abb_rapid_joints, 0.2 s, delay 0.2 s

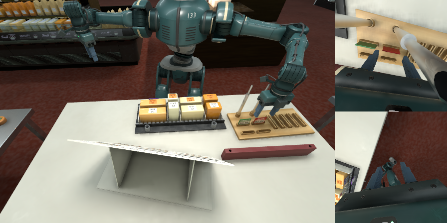R joints 113 95 -91 122 -80 109 -115, 300 -421 231, 0 1 -100, -59 -81 -1, 49. L joints 77 79 -83 99 87 -85 -143, 414 447 92, -1 0 -100, -29 96 1, 63. Torso joints 418. Base. Camera 947 125 595, -67 -16 -73, -21 98 -2
T_ROB_R: MoveAbsJ [112.6,95.5,-91.5,122.1,-80.0,108.6,-115.4], vmax, fine, tool0;
T_ROB_R: g_MoveTo 48.9;
T_ROB_L: MoveAbsJ [77.1,79.0,-83.0,98.9,86.6,-85.2,-143.1], vmax, fine, tool0;
T_ROB_L: g_MoveTo 63.4;
Set_torso [418.3];
Set_base [0.0,0.0,0.0];

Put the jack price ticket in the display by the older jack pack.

T_ROB_L: MoveAbsJ [76.3,79.1,-83.2,98.9,86.3,-84.2,-143.1], vmax, fine, tool0;
Set_base [0.1,-0.1,0.0];
